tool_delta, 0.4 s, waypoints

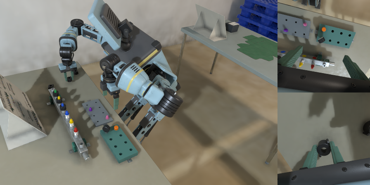R -413 955 1375, 1 100 0, -87 1 -49, 33. L -83 737 899, 0 100 0, 52 -1 -85, 110. Base. Camera 994, 5 60 80, 100 -8 0

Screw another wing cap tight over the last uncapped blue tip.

R500500494500500500493 L500500500 B500501500
